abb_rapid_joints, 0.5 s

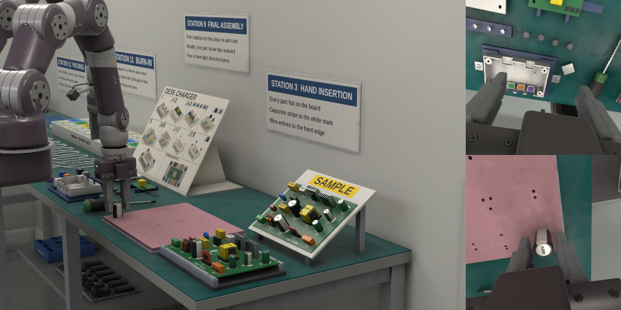R joints -36 33 38 95 0 14 126, 346 17 31, 0 0 -100, -100 -1 0, 34. L joints 16 27 14 108 0 31 -16, 418 291 154, 0 0 -100, 0 -100 0, 94. Torso joints 765. Base. Camera -356 -1762 555, 49 84 -21, 86 -51 -1
T_ROB_R: MoveAbsJ [-35.9,33.3,37.6,94.6,-0.2,14.4,125.7], vmax, fine, tool0;
T_ROB_R: g_MoveTo 33.6;
T_ROB_L: MoveAbsJ [15.9,27.0,14.4,108.0,0.0,30.6,-15.9], vmax, fine, tool0;
T_ROB_L: g_MoveTo 94.0;
Set_torso [765.5];
Set_base [0.0,0.0,0.0];

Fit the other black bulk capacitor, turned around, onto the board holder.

T_ROB_R: MoveAbsJ [-35.8,30.7,37.1,96.3,-0.6,15.5,125.6], vmax, fine, tool0;
T_ROB_R: g_MoveTo 17.9;
Set_base [-0.1,0.0,0.0];
